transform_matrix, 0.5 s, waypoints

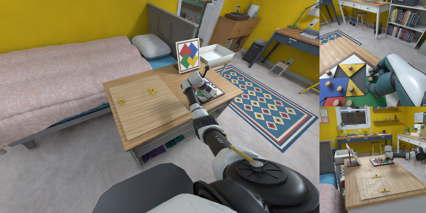R 493 -613 31, 29 -48 -83, -87 -49 -2, 8, tips 15 30 125, 15 62 125, 6 44 74, -10 41 65, -22 40 59. Base. Camera 124 -36 579, 55 -27 -79, -39 -92 4
matrix: 0.397 -0.871 0.290 0.493 -0.729 -0.491 -0.477 -0.613 0.558 -0.022 -0.829 0.031; gripper: 0.008; thumb: 0.015 0.030 0.125; index: 0.015 0.062 0.125; middle: 0.006 0.044 0.074; ring: -0.010 0.041 0.065; little: -0.022 0.040 0.059
base: 0.000 0.000 0.000

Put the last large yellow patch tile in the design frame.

matrix: 0.432 -0.850 0.301 0.497 -0.720 -0.527 -0.453 -0.604 0.543 -0.021 -0.839 0.062; gripper: 0.011; thumb: 0.015 0.028 0.125; index: 0.014 0.065 0.125; middle: 0.006 0.043 0.073; ring: -0.010 0.040 0.065; little: -0.021 0.039 0.059
